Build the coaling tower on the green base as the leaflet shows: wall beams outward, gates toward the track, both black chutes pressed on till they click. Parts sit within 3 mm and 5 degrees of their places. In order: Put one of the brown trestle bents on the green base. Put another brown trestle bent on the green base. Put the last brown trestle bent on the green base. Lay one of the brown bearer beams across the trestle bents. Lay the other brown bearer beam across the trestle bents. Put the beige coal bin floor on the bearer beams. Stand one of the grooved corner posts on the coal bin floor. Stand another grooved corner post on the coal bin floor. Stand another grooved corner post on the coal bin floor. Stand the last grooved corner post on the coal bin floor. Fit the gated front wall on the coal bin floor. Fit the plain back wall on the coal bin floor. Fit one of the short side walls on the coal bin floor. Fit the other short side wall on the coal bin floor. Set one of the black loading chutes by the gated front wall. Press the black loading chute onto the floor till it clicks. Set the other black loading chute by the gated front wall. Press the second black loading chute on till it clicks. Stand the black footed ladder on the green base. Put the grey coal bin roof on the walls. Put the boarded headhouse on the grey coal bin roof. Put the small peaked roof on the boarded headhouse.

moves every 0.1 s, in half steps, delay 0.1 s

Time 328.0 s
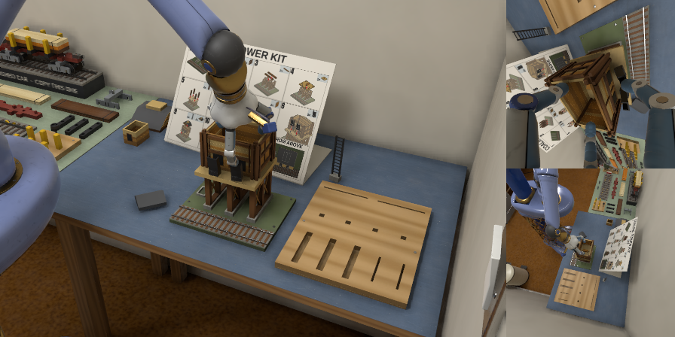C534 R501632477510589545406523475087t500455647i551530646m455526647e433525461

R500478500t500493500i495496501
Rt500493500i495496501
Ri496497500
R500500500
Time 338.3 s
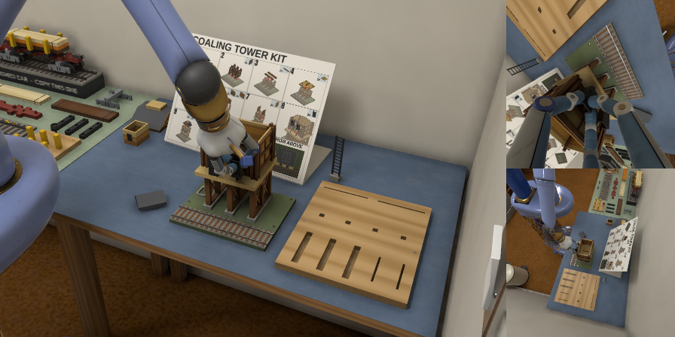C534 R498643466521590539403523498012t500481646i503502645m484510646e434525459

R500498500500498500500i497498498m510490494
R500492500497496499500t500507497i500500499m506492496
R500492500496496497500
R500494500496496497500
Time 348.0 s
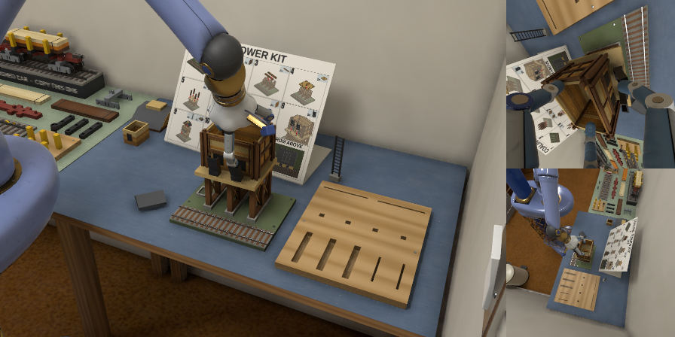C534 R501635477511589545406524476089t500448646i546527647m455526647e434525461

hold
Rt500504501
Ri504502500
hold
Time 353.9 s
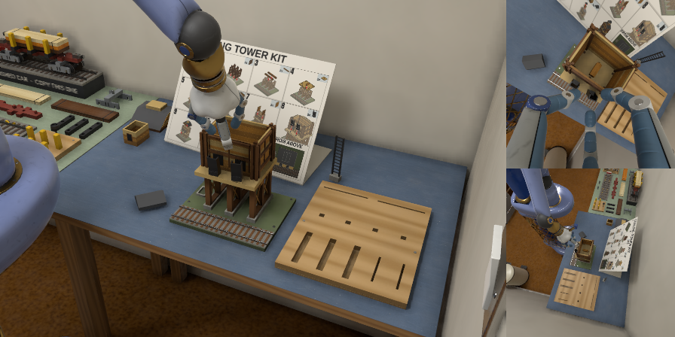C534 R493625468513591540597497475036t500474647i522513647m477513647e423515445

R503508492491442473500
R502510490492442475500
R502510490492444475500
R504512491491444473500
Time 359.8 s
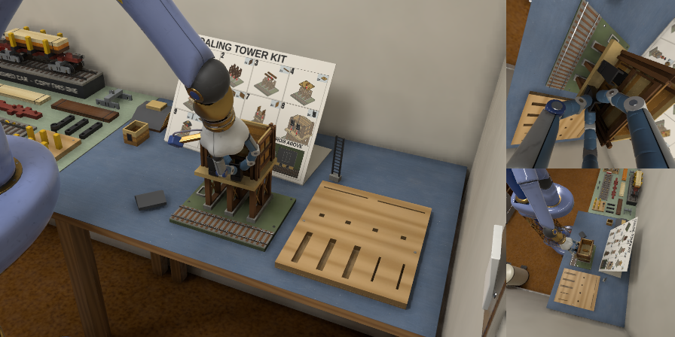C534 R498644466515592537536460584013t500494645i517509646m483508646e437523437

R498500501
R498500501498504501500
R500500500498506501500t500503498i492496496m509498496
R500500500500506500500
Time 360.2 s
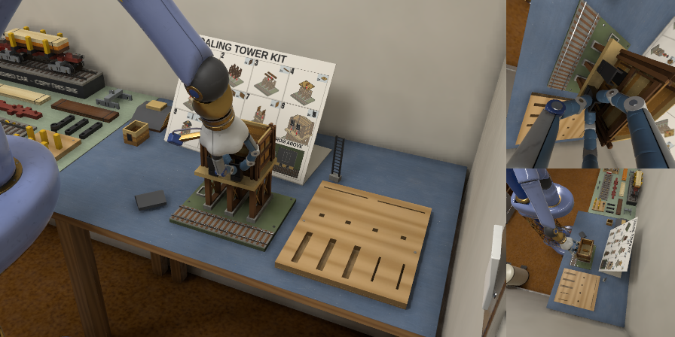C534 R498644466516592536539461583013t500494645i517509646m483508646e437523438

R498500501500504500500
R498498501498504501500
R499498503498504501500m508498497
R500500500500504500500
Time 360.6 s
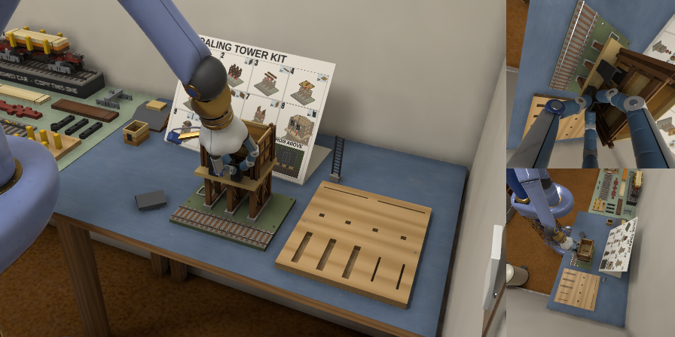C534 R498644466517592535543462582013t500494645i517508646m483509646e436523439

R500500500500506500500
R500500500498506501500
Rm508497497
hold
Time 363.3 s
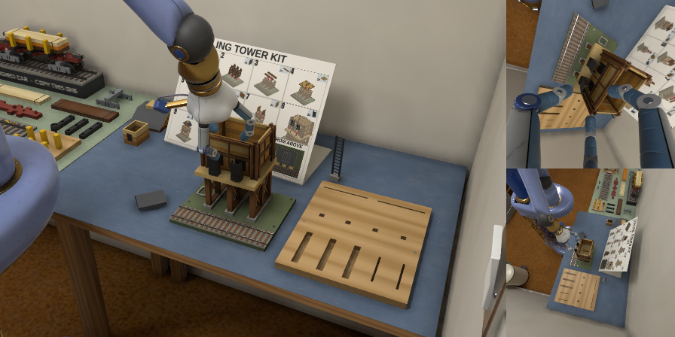C534 R493625466517592536540460583065t500459646i535520646m465520647e421513439

R525420543510468497500
R535468533505482497500
R535524524
R523570513
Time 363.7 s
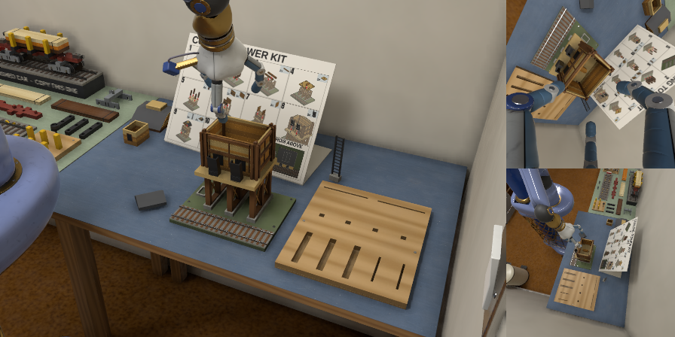C534 R497609475510590543521455587087t500449646i544526646m456526647e420513440

R511584503
R503570501
R500546500500500500500
R500528500
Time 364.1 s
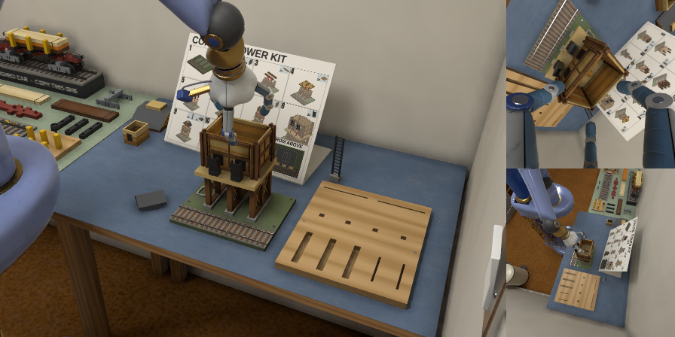C534 R500624477510589544520455587087t500448646i544526646m455526647e430518440

R500514500
hold
hold
hold
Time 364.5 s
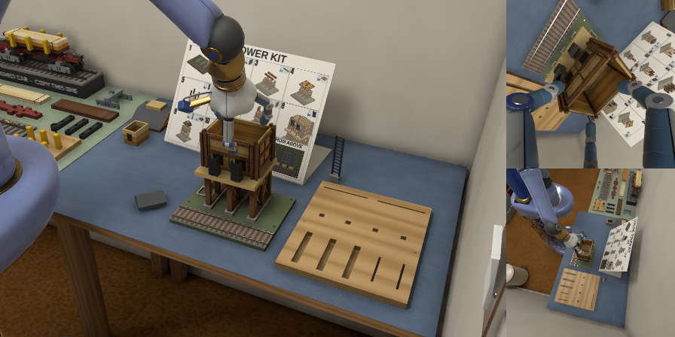C534 R500628477510589544520455587087t500448646i544526646m455526647e432520440

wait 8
R500512500
R502524499
R502524499
R500518500500498500500
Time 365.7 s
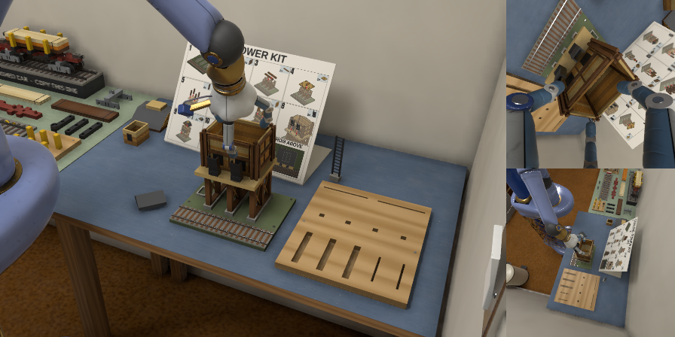C534 R500631477510589544520455587087t500448646i544526646m455526647e433521440

R500514500
R500510500500500500500
R498508501501500502500
R499512503
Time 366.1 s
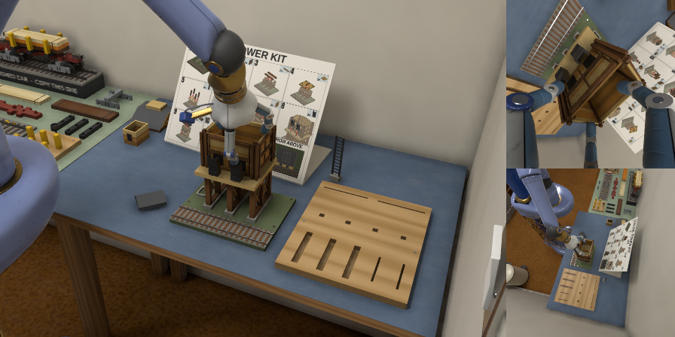C534 R501634477510589544520455587088t500448646i544526646m455527646e435522440

R500514504m500498500
R498516505502500504500m500497500
Rt500497501m501496501
Rm501495501
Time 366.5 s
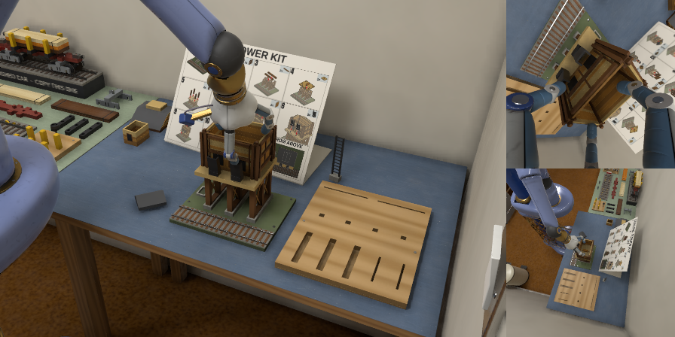C534 R501634477510589544520455587088t500451646i544526646m454529646e436522440

Rt500495501m502494501
Rm503493501
Rt500494501
Rm504492501
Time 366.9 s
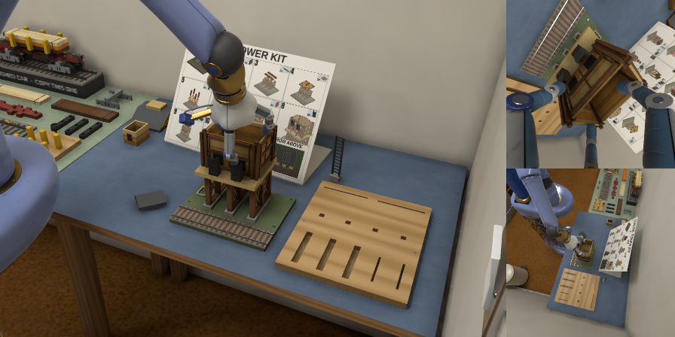C534 R501634477510589544520455587088t500450646i544526646m453529646e436522440

R498516505t500494501m504492502
Rm504491502
hold
Rt500495501m504490501
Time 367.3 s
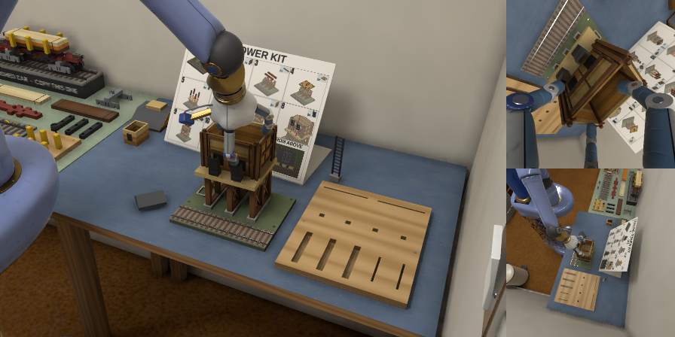C534 R501634477510589544520455587089t500448647i544526646m453529647e436522440

Rm505490500
hold
R499518507m505489500
R500520509m505489500
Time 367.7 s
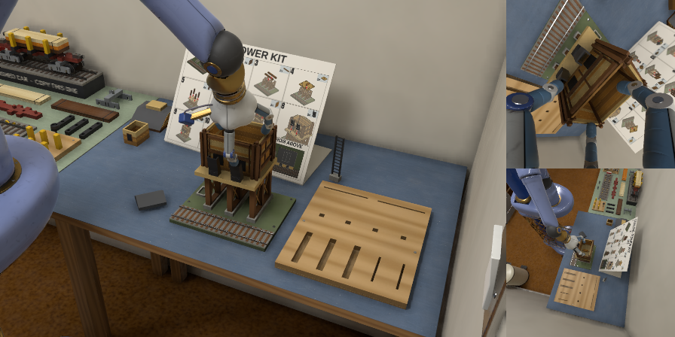C534 R501634477510589544519455587090t500447647i544526646m454528647e436522440

Rt500498500
Rm505489500
hold
Rm504489500
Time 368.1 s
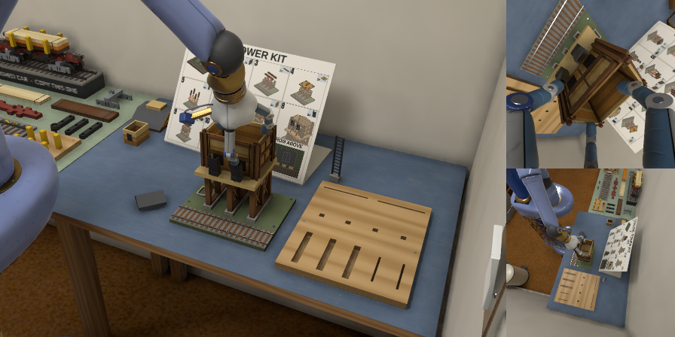C534 R501634477511589544519455587088t500447647i544526646m455527646e436522440

Rt500498500
Rm504488500
hold
Rm503488501
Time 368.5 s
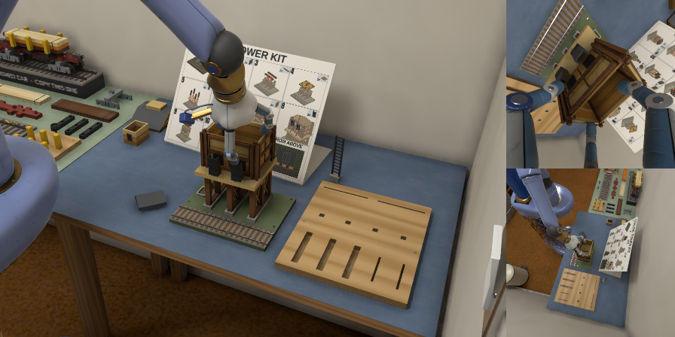C534 R501634477511589544519455587087t500448646i544526646m456527646e436522440

Rt500497501
hold
hold
R498522505503500505500t500497501
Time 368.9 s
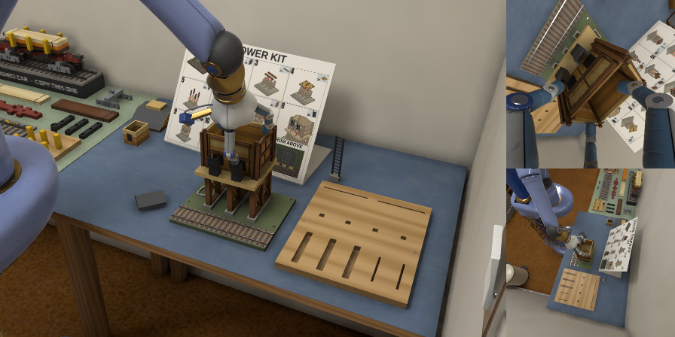C534 R501634477511589544519454587088t500448646i544526646m454527647e436522440

R499524507503502505500
Rm505487500
R497526508
R497526508504500507500m506487500
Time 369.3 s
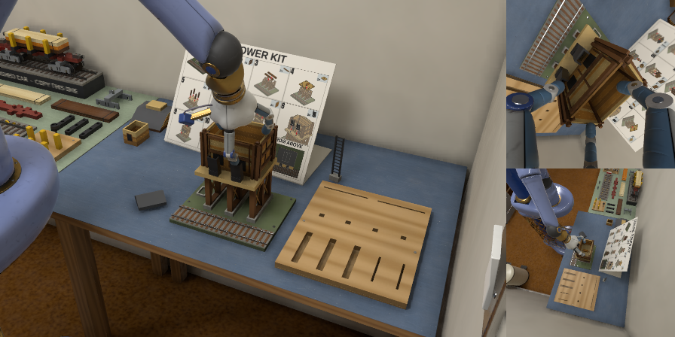C534 R501634477512589544520454587089t500448647i544526646m453527647e436522440

hold
Rt500496501m507486500
hold
Rm508486500
Rm508485500
hold
Rt500496501
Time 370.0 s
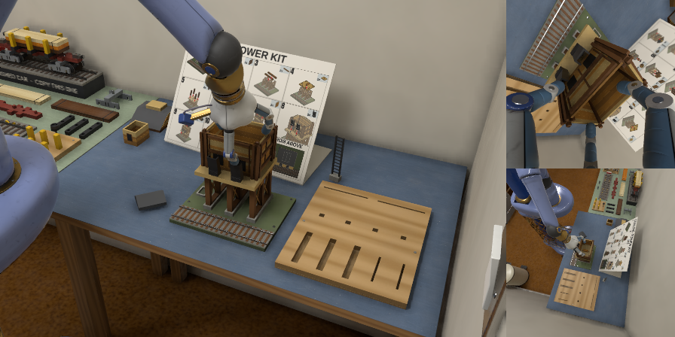C534 R501634477512589544520454587089t500448647i544526646m453527647e435522440

Rm509485499
hold
R497524508
R498518505503500505500t500496501m508485500
R497510504501500506500m508484500
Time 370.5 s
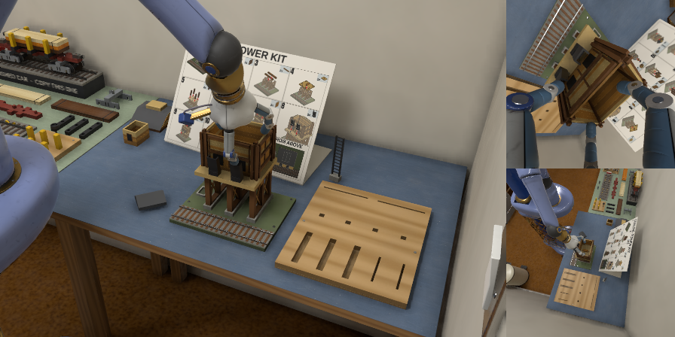C534 R501634477512589544520454587088t500448647i544526646m455527646e435522440

R498504501500500504500m507485500
R498496496500500504500
R498484496500500504500t500499500m504487500
R499474498t500502499m502492500
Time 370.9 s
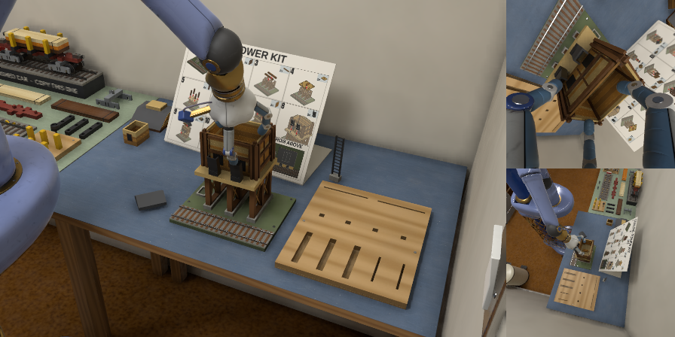C534 R500633477511589544520455587084t500444648i544526646m460517647e434522440

R500474500499498503500t500503499m497505500
R500480500t500503499m495512500
Rm494512500
Rm496508500
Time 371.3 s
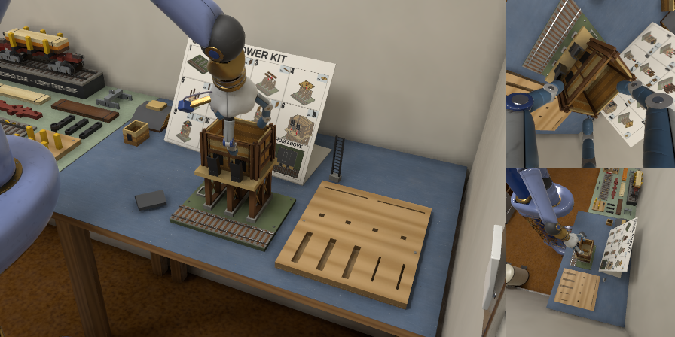C534 R500628477510590544520455587084t500448647i544526646m458520647e432520440

hold
hold
R500500500m499501500
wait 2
R500484500t500506500i495497500m505497500
R502466504t500511500i490494500m510494500
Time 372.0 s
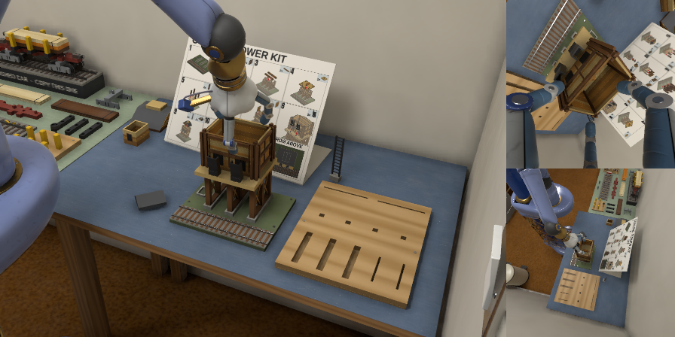C534 R500628477509590544520455587087t500448646i544526646m455526647e432520440

R502442517t500512500i490494500m510494500
R505430536t500512500i490494500m511494500
R513456568500502500500t500512500i490494500m511494500
R519492596498506501500t500508500i493496500m507496500
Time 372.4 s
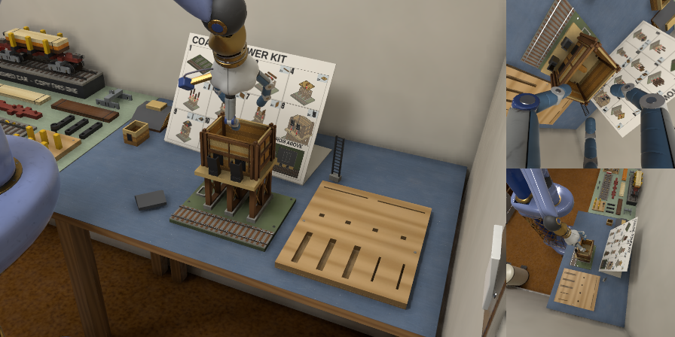C534 R501616481510590544520455587064t500460647i535520646m465520647e427517442

R520524611493522504500t500504499i495497499m505497499
R520542611489538506500t500501500i499499500m502499500
R519550610488546504500i499499500
R518554608490546503500t500504499i495497499m505497499
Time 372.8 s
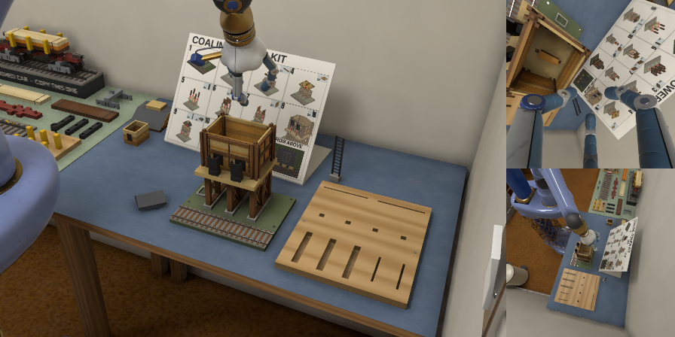C534 R506619503513592537535461585048t500468646i528516646m472516646e431521455

R518552603494532501500t500501500i499499500m502499500
R518548595496516497500t500501500i499499500m502499500
R515538576t500504500i496498499m505497499
R512528557t500499500i500500501m501500500
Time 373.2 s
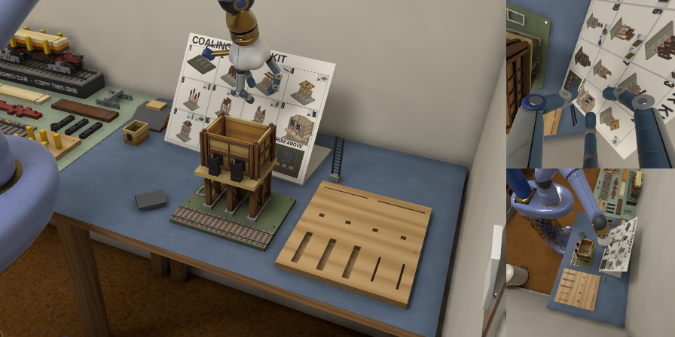C534 R511630525519594528555467577043t500470646i526515646m475514646e435533474

R509518534t500503499i495498499m505497498
R505510518t500499501i501501501m497502501
hold
R501502502t500499501
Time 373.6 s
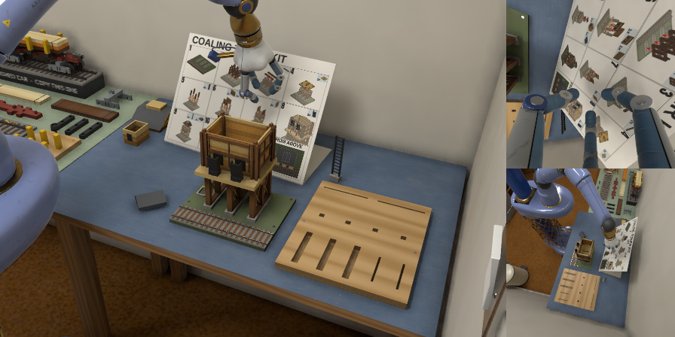C534 R513635534520594527555466576037t500472646i523513646m478513645e437539480

hold
R500500500
hold
B500495500
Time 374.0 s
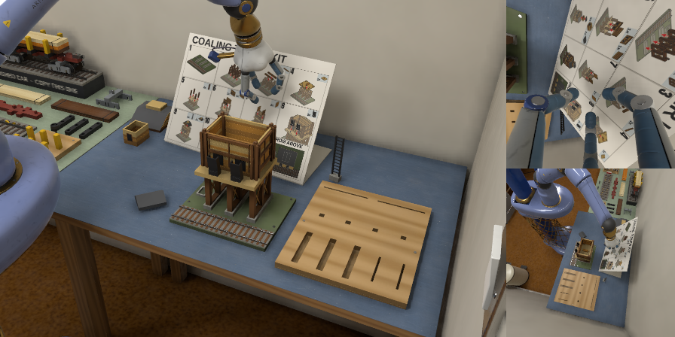C534 R513635534520594528555466576041t500471647i525514647m475515647e437540480

B499486499
B497476499
B497468499
B497461499
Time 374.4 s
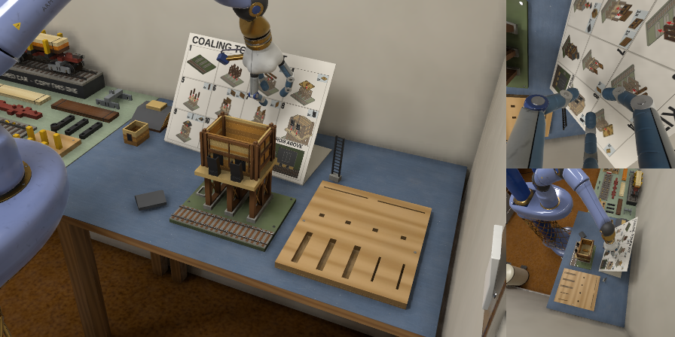C534 R520635530520594528555466576042t500471647i525514647m475515647e442539477

B496457499
B495453498
B495452498
B496454499
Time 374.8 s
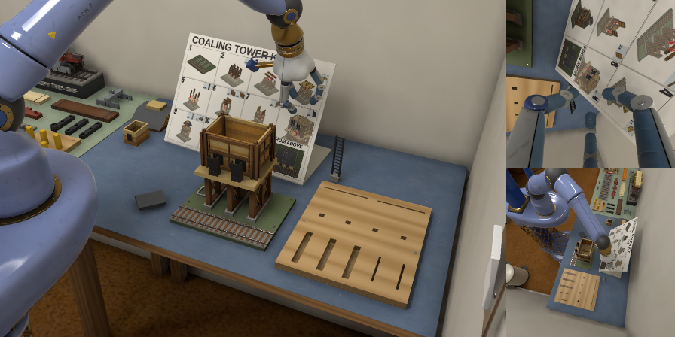C534 R537635520521594528555466576042t500471647i525514647m475515647e459539468

B496458498
B496463498
B497471499
B498479500
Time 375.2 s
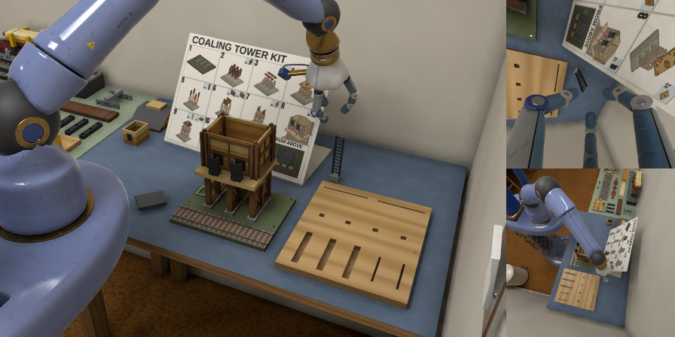C534 R553635510520594528556466576042t500471647i525514647m475515647e475539458

B499489500
hold
hold
hold
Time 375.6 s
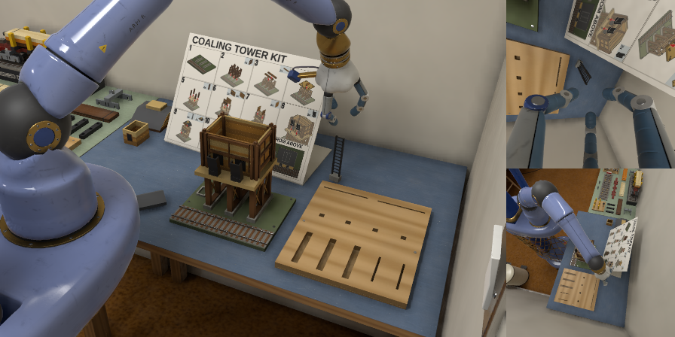C534 R557635509521594528556466576042t500471647i525514647m475515647e480539455

hold
hold
R500502500
R500514500
R500530500
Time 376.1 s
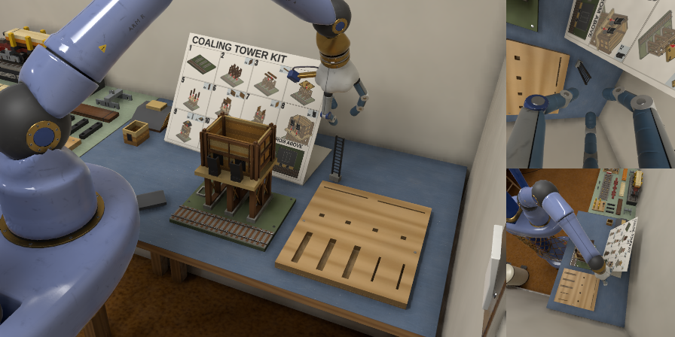C534 R557635509521594527556466576042t500471647i525514647m475515647e480540455

R500542500
R500544500
R498534501
R501520502
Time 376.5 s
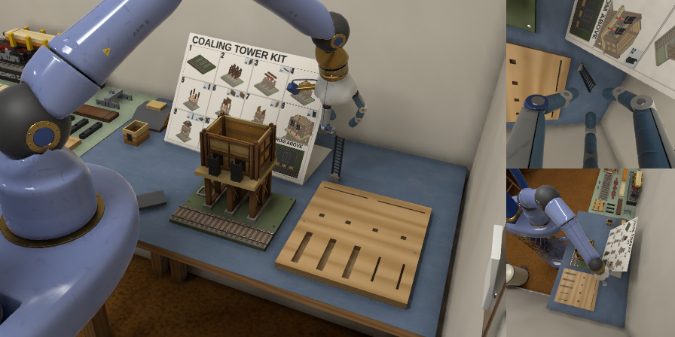C534 R557643509520594527556466576042t500471647i525514647m475515647e482543456

R500510500
hold
hold
hold
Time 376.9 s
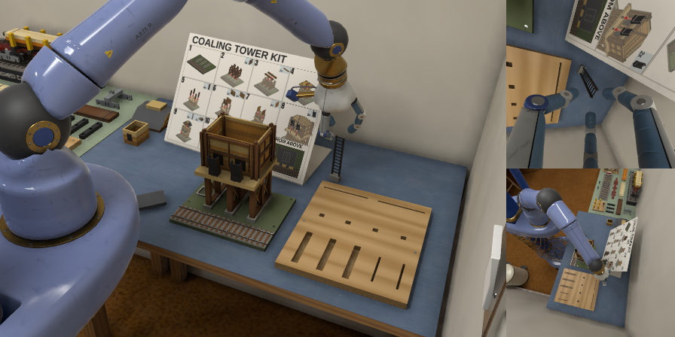C534 R557646509520594527556466576042t500471647i525514647m475515647e483545457

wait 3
R500516500501502502500
R498534501501504502500
R503542505
R505540509
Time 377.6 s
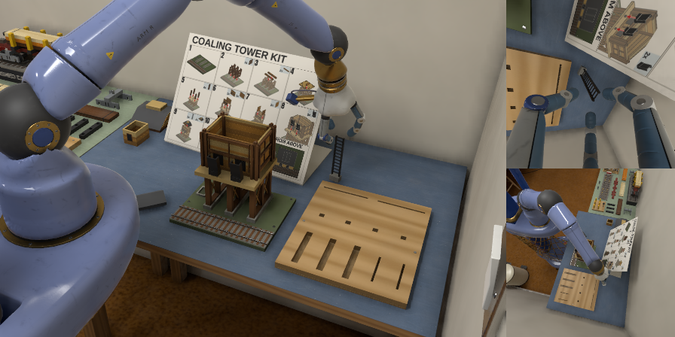C534 R557650509520594528557466575042t500471647i525514647m475515647e484547457

R506530508
R505518506
R501508502
hold
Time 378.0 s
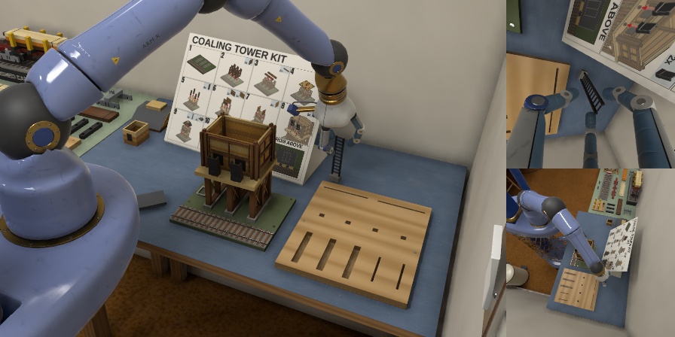C534 R558657511520594527557466575042t500471647i525514647m475515647e487552459

R500500500
hold
Rt500503500i498499500m503498500
Rt500505500i496497500m505497500
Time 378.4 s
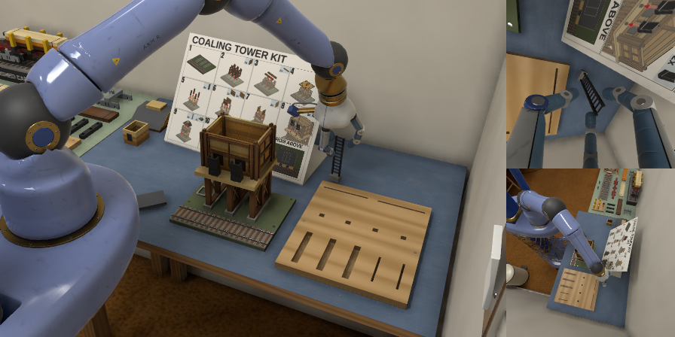C534 R558657511520594527557466575042t500471647i525514647m475515647e487552459

Rt500505500
Rt500505500i496497500m505497500
Rt500505500i496498500m505497500
Rt500505500i496498500m505497500
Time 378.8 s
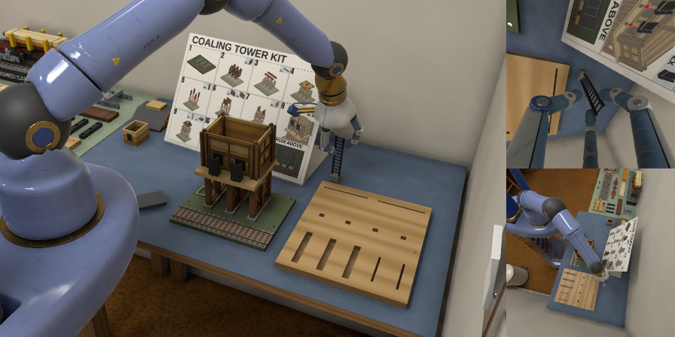C534 R558657511520594528557466575030t500477647i520511647m480511647e487552459

Rt500505500i496498500m505497500
Rt500505500i499500500m501500500
Rt500505500
Rt500505500i500501499
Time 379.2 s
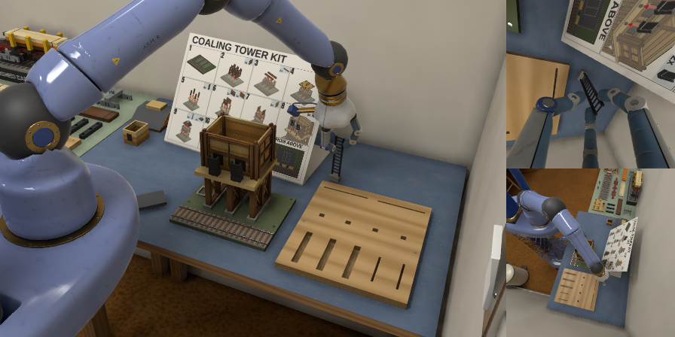C534 R558657511520594528557466575023t500484647i519510647m482510648e487552459

Rt500505500
Rt500505500
Rt500505500
Rt500505500
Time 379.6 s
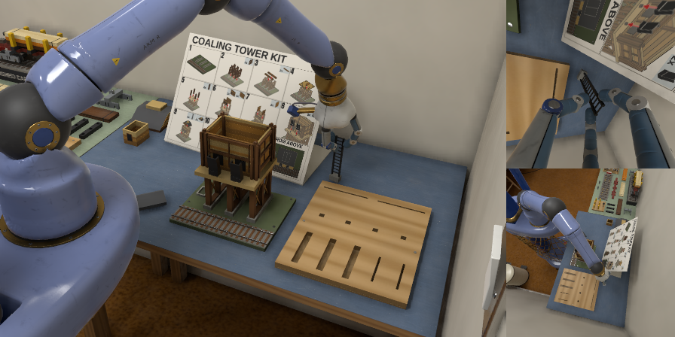C534 R558657511520594528557466575020t500490647i520511647m482510647e487552459

Rt500505500
Rt500502499i496498499m505497498
Rt500504497i492496497m510494496
Rt500506495i488494495m513493494
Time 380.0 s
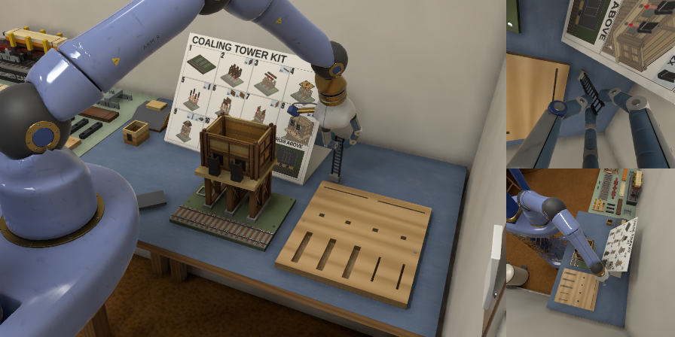C534 R558657511520594528557466575015t500495646i519511646m483509647e487552459

Rt500505496
Ri489496495
hold
hold
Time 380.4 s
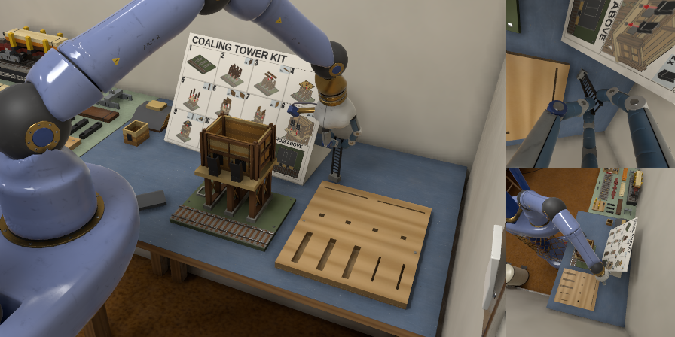C534 R558657511520594528557466575009t500499642i519508646m485505646e487552459

R500498500
R500490500
R500482500
R500482500i489498496
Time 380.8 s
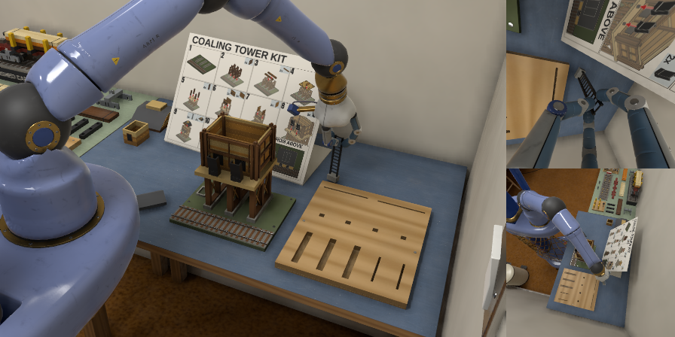C534 R558656511520594528557466575009t500499642i519507646m484505646e486552459

R500486500
hold
hold
hold
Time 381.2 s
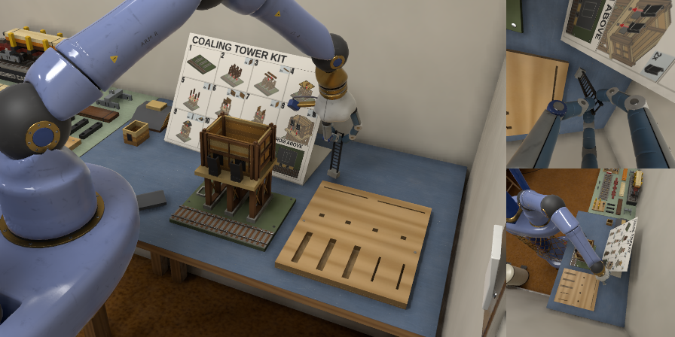C534 R558653511520594528557466575009t500499642i519507646m484505646e486550459

R500482500
R498460501t500501500
R495430503
R490404507
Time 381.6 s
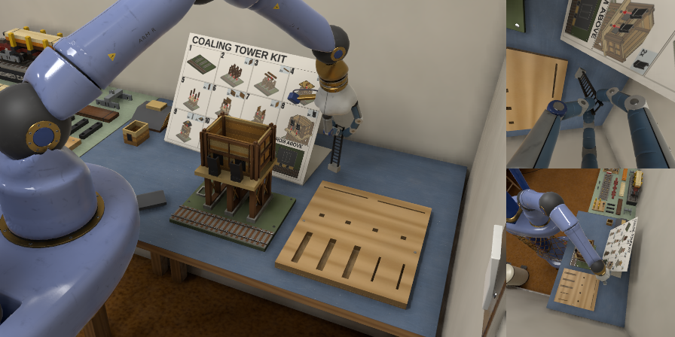C534 R557647511520594528557466575009t500499643i519507646m484505646e485548458

R479390516
R467384524498502501500
R451390532499508503500
R434400539497516504500i489499496
